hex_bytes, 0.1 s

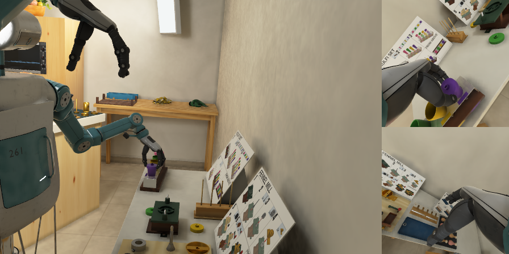R -186 51 732, 0 100 0, 97 0 -25, 96, tips 15 -12 123, 21 106 124, 4 106 125. L -144 545 1601, 0 100 2, -96 -1 26, 44, tips 16 -17 124, 21 -76 125, 4 -75 125. Base. Camera 662, 1 21 98, 100 -7 0

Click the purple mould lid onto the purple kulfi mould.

800800800800800800000800800800800800800800800800800800800800800800B227F08B583580B77E8257F37C780B800800800
